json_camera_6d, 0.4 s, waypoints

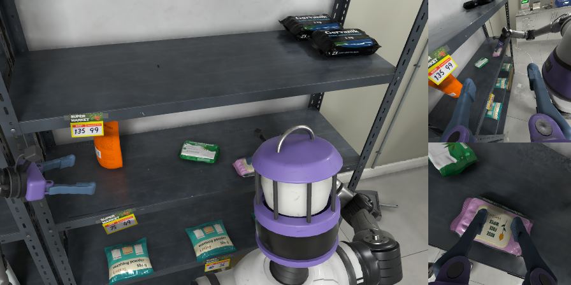R 161 60 1402, -33 22 92, 89 -26 38, 47. L -308 72 841, 72 -6 69, 62 50 -60, 100. Camera 975, 5 -77 -63
{"right": {"position": [0.161, 0.060, 1.402], "rotation": [-0.322, -0.940, 0.112, 0.887, -0.259, 0.382], "gripper": 0.047}, "left": {"position": [-0.308, 0.072, 0.841], "rotation": [0.309, -0.865, -0.396, 0.622, 0.499, -0.604], "gripper": 0.100}}

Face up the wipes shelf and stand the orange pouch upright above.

{"right": {"position": [0.157, 0.062, 1.398], "rotation": [-0.333, -0.935, 0.118, 0.882, -0.265, 0.389], "gripper": 0.048}, "left": {"position": [-0.308, 0.072, 0.842], "rotation": [0.309, -0.865, -0.395, 0.622, 0.498, -0.604], "gripper": 0.100}}
